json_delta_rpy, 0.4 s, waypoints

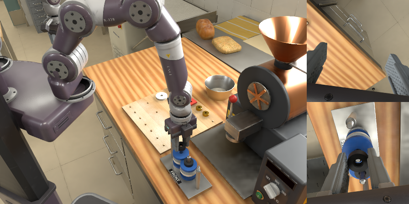R 160 -506 141, 0 1 -100, 81 -58 0, 32. L 335 100 316, 0 0 -100, 0 100 0, 94. Base. Camera -425 -744 847, 68 38 -63, 44 -89 -7

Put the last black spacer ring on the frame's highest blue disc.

{"right": {"position": {"x": -0.5, "y": 0.2, "z": -22.1}, "rotation": {"roll": 0.1, "pitch": 0.1, "yaw": 0.1}, "grip": 0.46}, "left": {"position": {"x": -0.2, "y": -0.3, "z": 0.0}, "rotation": {"roll": -0.1, "pitch": 0.0, "yaw": 0.0}}, "base": {"forward": 0.3, "left": 0.0, "turn_left": 0.0}}
